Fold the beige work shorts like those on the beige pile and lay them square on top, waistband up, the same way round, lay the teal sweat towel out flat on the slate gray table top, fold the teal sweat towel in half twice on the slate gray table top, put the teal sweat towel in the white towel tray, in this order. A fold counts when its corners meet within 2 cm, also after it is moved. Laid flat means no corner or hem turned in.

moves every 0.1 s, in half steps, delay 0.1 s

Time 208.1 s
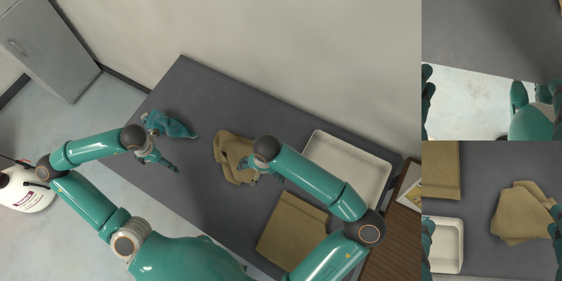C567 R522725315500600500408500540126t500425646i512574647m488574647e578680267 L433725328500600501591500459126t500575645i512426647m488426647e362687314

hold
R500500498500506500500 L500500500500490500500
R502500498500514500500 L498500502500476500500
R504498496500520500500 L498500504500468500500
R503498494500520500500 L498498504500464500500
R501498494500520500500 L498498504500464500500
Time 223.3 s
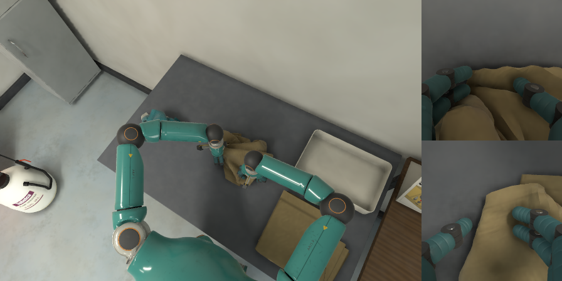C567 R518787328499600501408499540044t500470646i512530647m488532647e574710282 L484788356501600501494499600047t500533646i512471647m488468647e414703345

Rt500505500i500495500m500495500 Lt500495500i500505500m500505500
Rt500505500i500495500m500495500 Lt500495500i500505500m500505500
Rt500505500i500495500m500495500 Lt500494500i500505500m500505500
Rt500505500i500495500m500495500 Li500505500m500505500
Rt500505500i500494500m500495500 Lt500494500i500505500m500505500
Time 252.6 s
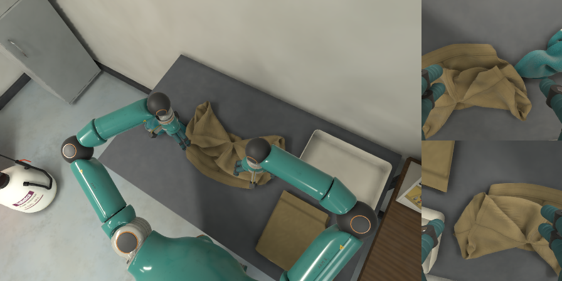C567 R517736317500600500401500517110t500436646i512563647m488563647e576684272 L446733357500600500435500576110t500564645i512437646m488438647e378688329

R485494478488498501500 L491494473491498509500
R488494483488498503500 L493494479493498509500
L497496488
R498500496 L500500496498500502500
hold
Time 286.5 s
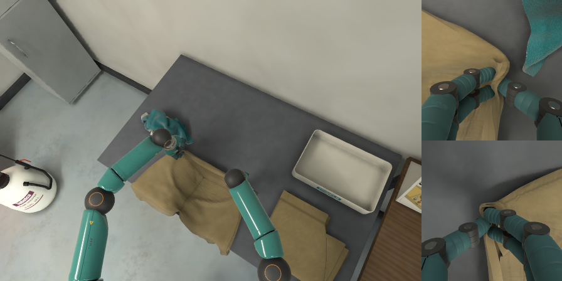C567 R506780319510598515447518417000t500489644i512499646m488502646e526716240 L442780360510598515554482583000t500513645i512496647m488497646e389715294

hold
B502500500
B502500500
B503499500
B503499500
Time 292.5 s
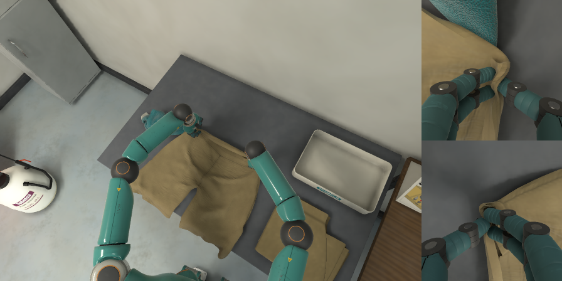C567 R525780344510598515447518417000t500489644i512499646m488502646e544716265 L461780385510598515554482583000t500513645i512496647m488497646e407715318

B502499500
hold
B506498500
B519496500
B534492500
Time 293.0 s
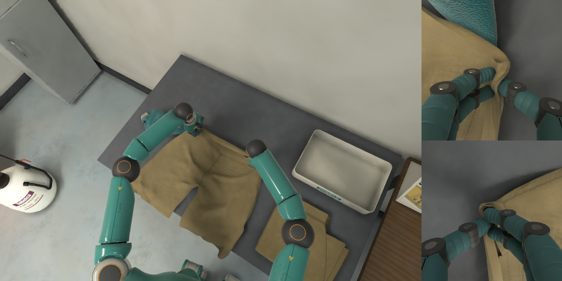C567 R526779345510598515447518417000t500489644i512499646m488502646e546716266 L462779386510598515554482582000t500513645i512496647m488497646e409715320

B545490499
B550489499
B546489500
B536491500
B520495500
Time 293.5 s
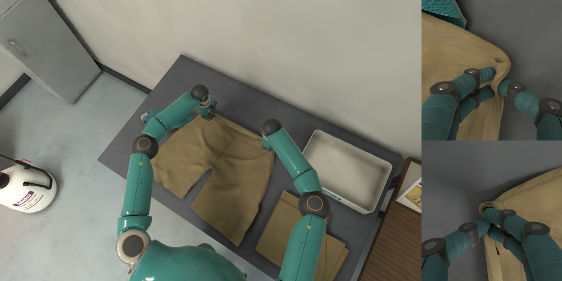C567 R542780366509598515447517417000t500489644i512499646m488502646e560716285 L478780407510598515554483582000t500513645i512496647m488497646e423715339

hold
hold
hold
hold
hold
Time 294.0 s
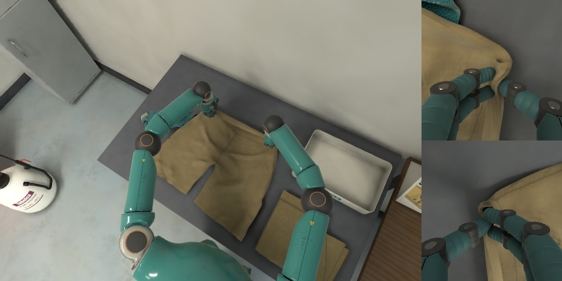C567 R543780368510598515447518417000t500489644i512499646m488502646e563716289 L479780409510598515554482582000t500513645i512496647m488497646e426715343

hold
hold
hold
hold
R500502502i500478486m500479487 L500502502t500471483
R502502502t500518490i500488492m500489493 L500502502t500480489i500515490m500512492
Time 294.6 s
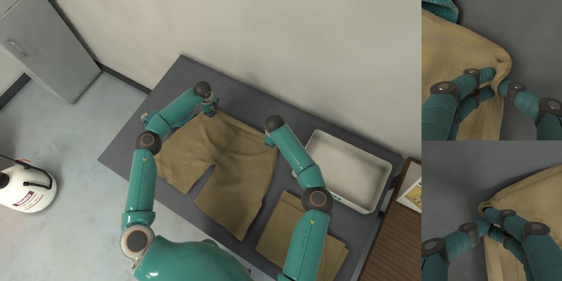C567 R543780368510598515447518417000t500489644i512499646m488502646e563716289 L480780409510598515554482582000t500513645i512496647m488497646e426716343

R502502502502500500500t500497498i500512499m500511499 L502502502t500501498i500492498m500490499
R502504504t500480502i500524501m500526501 L502504504502500500500t500518501i500475500m500477501
R504504504t500475502i500532501m500526501 L502504504t500523502i500476500m500474501
R502504504t500477502i500528501m500526501 L502504504502500498500t500522502i500474500m500474501
R503504506502500498500t500490500i500516500m500513500 L505504505t500510500i500487499m500486500
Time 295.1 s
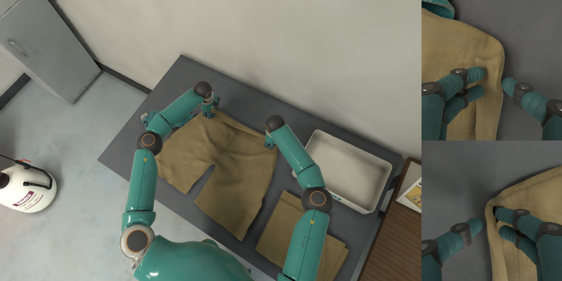C567 R544781369510598516447519418026t500475645i512518646m488520646e563716289 L480781410510598516554482582029t500525645i512479647m488480646e427716343

R503506506t500497500i500506500 L505506505t500502500i500494500m500494500
R503506506 L507504505
R503506506 L505504505
R503504506t500501500 L505502505502500500500
R503502506502500500500 L505504505
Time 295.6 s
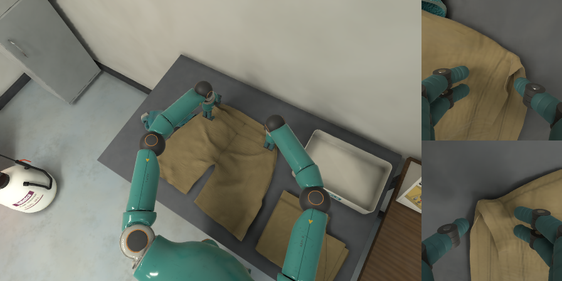C567 R545782370511598516447520418050t500465645i512533647m488533646e561717290 L481782411511598516554481582051t500534646i512467647m488466646e429717343

R505502507 L505502505
R507502507 L505502507502500498500
R505500507502500498500 L503500510
R505498509504500498500 L503500508502498498500
R505496511504500498500 L507498509504500498500
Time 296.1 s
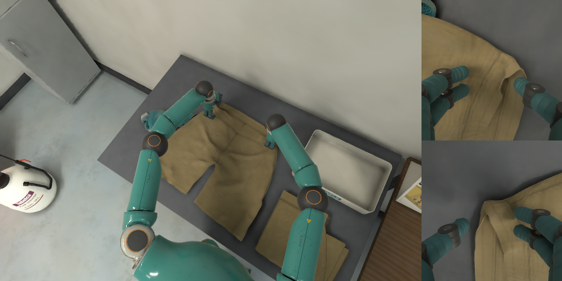C567 R546783372512598518447521418050t500466645i512533647m488533646e560718290 L482782413512598518553479582051t500534646i512467647m488466646e431718342

R507496511 L509496511
R507496511504500498500 L510496513504500500500
R507496511504500498500 L508496513504500498500
R507494511504500498500 L505494511504500498500
R505494509 L505494509
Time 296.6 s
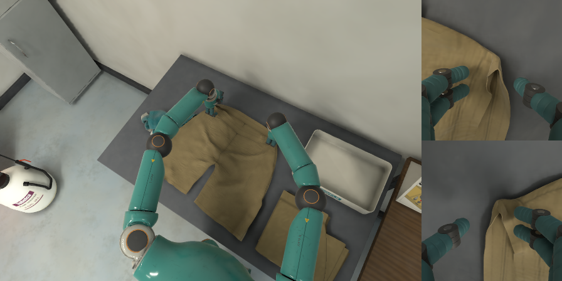C567 R548781375513597521447525419050t500466645i512533647m488533646e558718291 L484781417514597521553475581051t500534646i512467647m488466646e435719342

R505494507504500498500 L505494507504500498500
R502492504 L504492504
R502486500 L500488502
R500480500 L500480500
R500474498498500500500 L498472496
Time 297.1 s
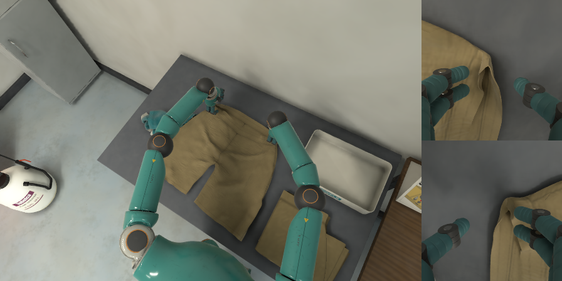C567 R549779377515596523448527419050t500466645i512533647m488533646e558717291 L485779418515596523552473581051t500534646i512467647m488466646e436718342

R498466496 L496466496498500502500
R495460495498500502500 L496462496
R495458495 L499460494498500500500
R497460494 L497460494498500500500
R498462496498500500500 L497462494498500502500
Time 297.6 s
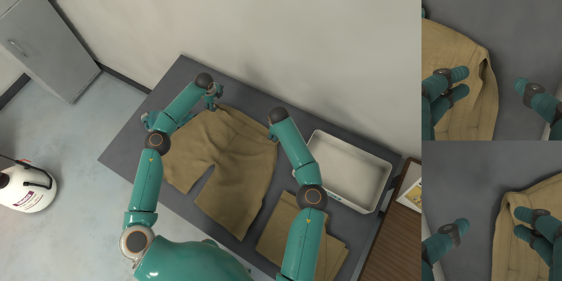C567 R549770376514597522447526419050t500466645i512533647m488533646e559712290 L485770417514597522553474581051t500534646i512467647m488466646e434713342

R498470496 L498468496
R498478498498500502500 L498476498498500500500
R500488498 L500488498
hold
L500500500
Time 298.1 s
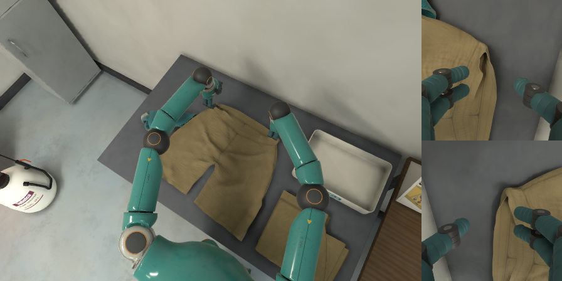C567 R548762375513597520447524418050t500466645i512533647m488533646e558709290 L484762416513597520553476581051t500534646i512467647m488466646e435709342

hold
R500500500t500495500i500505500m500505500 L498498500t500504500i500496500m500496500
R497494492498500500500t500487500i500513500m500513500 L493494495498500502500t500513500i500488500m500488500
R496486484496500500500t500479500i500521500m500521500e507482495 L487486489498498504500t500521500i500480500m500480500
R493478477494500501500t500476500i500526500m500526500 L482478484498498504500t500523500i500474500m500474500
R491474473494502499500t500473500i500527500m500523501 L478474480496500504500t500527500i500477500m500475500
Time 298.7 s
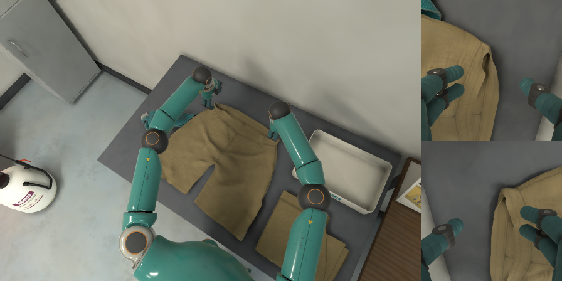C567 R548760373513597519447522418079t500451646i512547647m488548647e560706289 L482760414511597520553477582079t500549646i512453647m488453647e431707342

R490474469494502499500t500481501m500518501 L475474479497500506500t500523499i500481500m500482500
R490470467494500501500i500513499m500512500 L473472477497500506500i500486500m500487500
R488466463t500494500i500506499m500508499 L471468475496500504500t500506499i500491499m500492499
R485464461494500501500t500496499 L468464471496500504500
R487464457 L466462470496500504500
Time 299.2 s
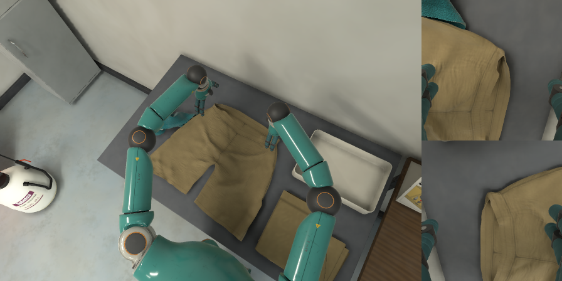C567 R545753364513598515447519417126t500428646i512573647m488571647e564701286 L475753409507598517554482582126t500575645i512428647m488428647e423702341

R487462457494500501500i500501500 L464460470496500504500m500499500
R487460455494500501500m500501500 L464458470496498504500
R485458453494500501500 L464458468496500504500
R484458451494500501500 L462458466498500504500
R484458451494502501500e512468481 L462458466496500504500
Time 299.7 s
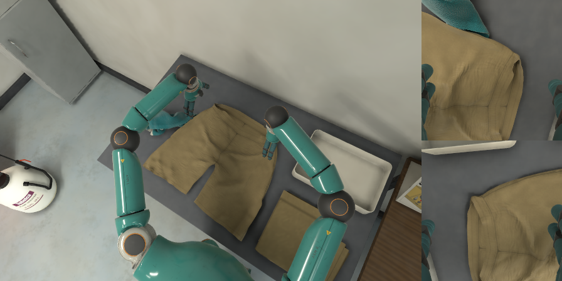C567 R541742352513599510447515417126t500425645i512574646m488574647e570695282 L466742400503599515554486583126t500575645i512426646m488426646e412696339

R487458453494502501500e510468481 L462458468496500504500
R485456453492500501500e506472483 L462458468497500506500
R485458453492500501500 L462456468497500506500
R485460455494500501500 L464458468496500504500
R487462455494500501500e503462477 L466462468496498504500
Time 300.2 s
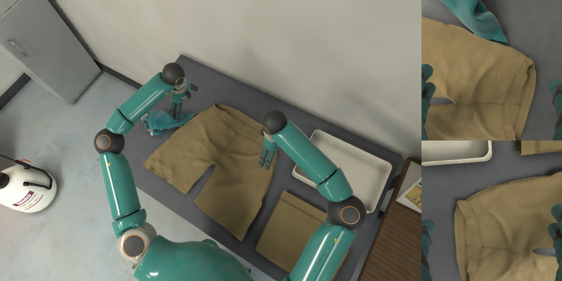C567 R536729337512599503446510416126t500425645i512574646m488574647e573686276 L454729390498599513554491583126t500575645i512426646m488426646e400689334

R487462457494500501500e499456476 L466462470496498504500
R487462459494502501500e497458476 L467462472496500504500
R487466461494500501500e496464480 L469466473496500504500
R490466465494500501500e496470482 L473468477496500504500
R490472467494500501500 L475472479497500506500
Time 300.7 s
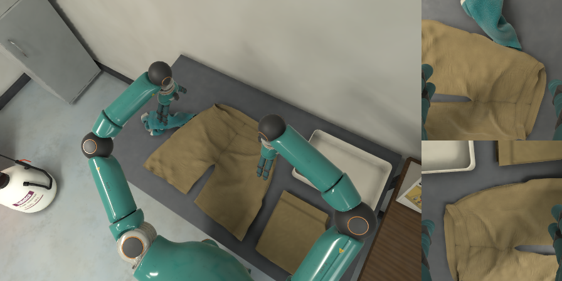C567 R533720327512599499446506416126t500425645i512574646m488574647e573677271 L445720383494599510554494584126t500575645i512426646m488426646e395686330

R491474471494500501500 L478474480e488484487
R491478475494500499500e493480489 L480476482498500504500e490480487
R494482481494500499500e490476487 L484482486497500506500e497482490
R494486485e493480491 L487486489e501486494
R497492492e497490494 L493492495498498502500
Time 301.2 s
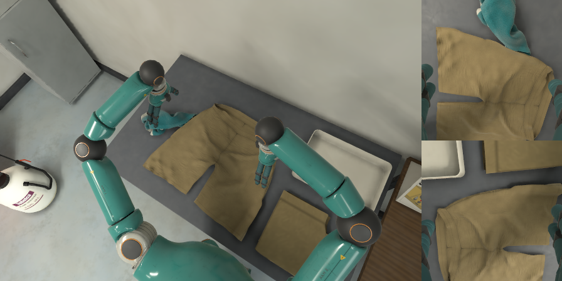C567 R531713319512599493446501416126t500425645i512574646m488574647e571670267 L439713377489599508554499584126t500575645i512426646m488426646e392681327

R500498498498500500500
hold
hold
hold
B500502499
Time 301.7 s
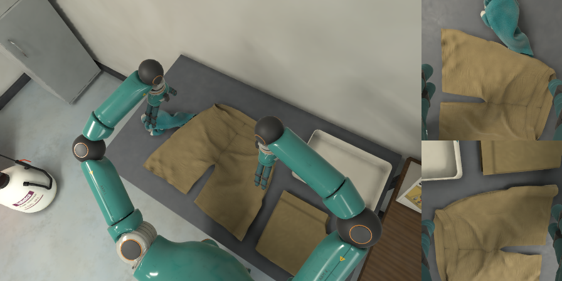C567 R530712318512599492446500416126t500425645i512574646m488574647e571670267 L438712377488599507553500585126t500575645i512426646m488426646e392681327

B500505496
B500510493
B500514491
B500517488
B501520486
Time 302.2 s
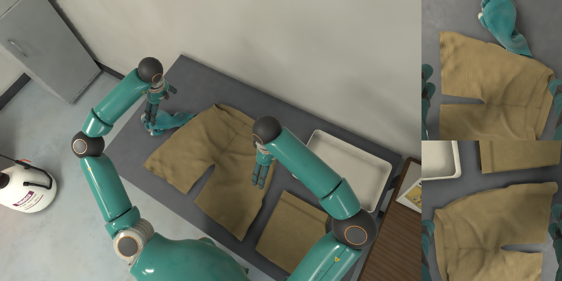C567 R528712318512599492444500417126t500425645i512574646m488574647e567670266 L437712380488599508556500583126t500575645i512426646m488426646e390681331

B501523483
B501527481
B501529480
B501532478
B501534476
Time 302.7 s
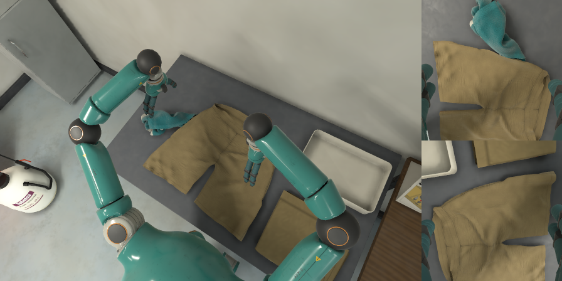C567 R522712320512599491438500421126t500425645i512574646m488574647e559670266 L436712388489599508561500579126t500575645i512426646m488426646e386681341

B502535475
B502536475
B502537474
B502538473
B501538473
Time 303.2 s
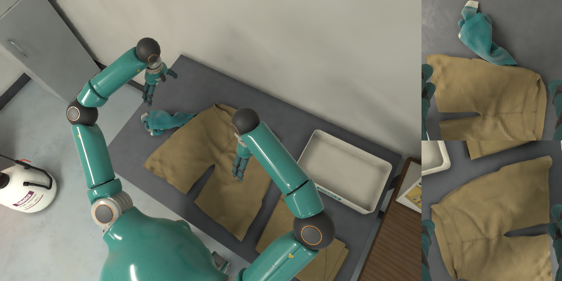C567 R514712324510599490430500428126t500425645i512574646m488574647e543670266 L435712401490599510569500572126t500575645i512426646m488426646e380681361

B501538474
B502537474
B502535475
B501534476
B501532477
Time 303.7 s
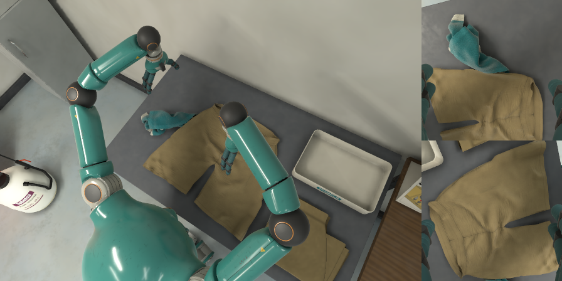C567 R507713329510599489424500435126t500425645i512574646m488574647e532670267 L435712412491599510575500566126t500575645i512426646m488426646e377681375

B501530479
B501528481
B501525483
B501522485
B501518487
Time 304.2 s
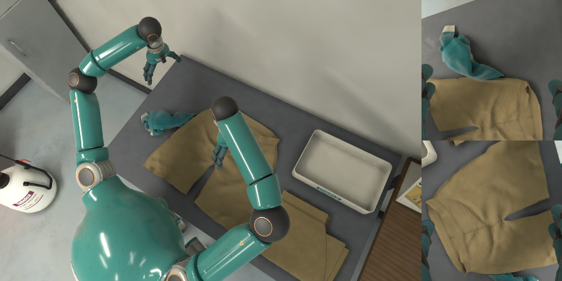C567 R500712333509599488419500441126t500425645i512574646m488574647e520670270 L436712421491599511580500559126t500575645i512426646m488426646e375681391

B501515489
B500511492
B500507495
hold
hold
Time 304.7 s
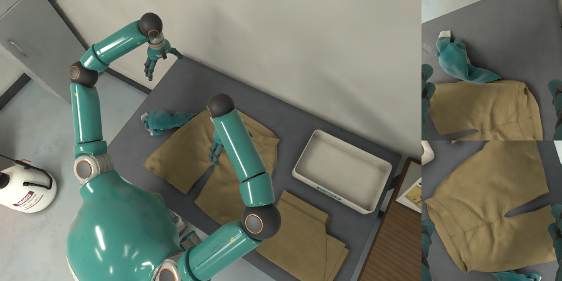C567 R499712334508599488418500443126t500425645i512574646m488574647e516670271 L437712424492599511582500557126t500575645i512426646m488426646e375681396

L513506492500498500500t500498500i500502500m500502500
L523512487498494498500t500489500i500510500m500510500e509490495
L530516484498494498500t500487500i500512500m500512500e515488494
L536518482498494498500t500489500i500512500m500511500
L542522479498494498500t500492500i500511500m500511500
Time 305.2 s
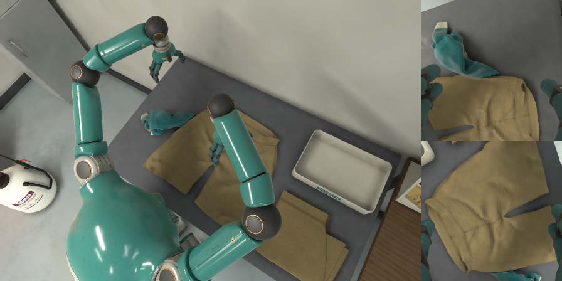C567 R499712334508599488418500443126t500425645i512574646m488574647e516670271 L442715421492599510580500560110t500564646i512437647m488436647e377680395

L546522477498494496500t500494500i500511500m500511500
L549524474498494496500t500495500i500512500m500511500
L553526474498494498500t500494500i500511500m500511500
L555528471498494498500t500493500i500512500m500511500
L557530469498494496500t500492500i500512500m500511500
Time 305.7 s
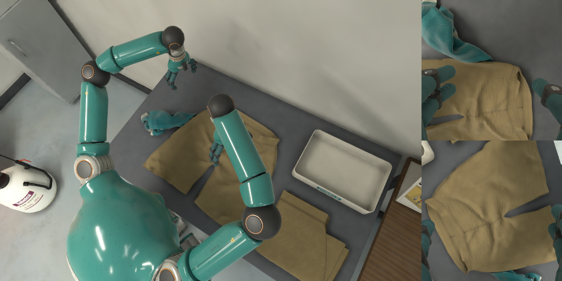C567 R499712334508599488418500443126t500425645i512574646m488574647e516670271 L457722413494600507576500565083t500554646i512455647m488453647e388681395

L559530469498494496500t500492500i500512500m500512500
L561530469498494498500t500491500i500512500m500512500
L561532469498494498500t500491500i500512500m500512500
L561532469498494498500t500491500i500505500m500511500e549508488
L559534471498494496500t500489500i500505500m500505500e551504486
